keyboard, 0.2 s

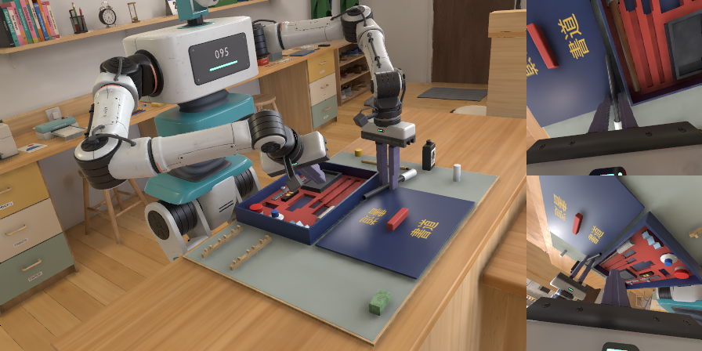R 69 423 903, 37 69 63, -93 28 24, 0. L 257 525 1035, 0 100 1, -63 0 78, 20. Base. Camera 554, -6 41 91, 99 14 0

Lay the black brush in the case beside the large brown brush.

L> x20
